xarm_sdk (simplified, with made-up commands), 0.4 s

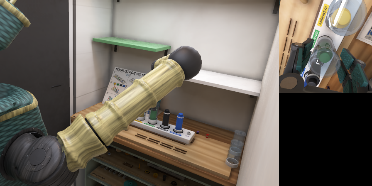R 856 -237 983, 1 0 -100, 100 2 1, 63. Base. Camera -314 -626 1479, 87 36 -33, 41 -91 9
arm.set_servo_cartesian([855.6, -236.8, 983.2, 179.7, -0.2, 91.3])
arm.set_gripper_position(479)
base.move(0.0, 0.0, 0.0)

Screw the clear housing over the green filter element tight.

arm.set_servo_cartesian([854.9, -237.1, 982.8, 179.7, -0.2, 91.3])
arm.set_gripper_position(331)
base.move(-0.1, 0.0, 0.0)
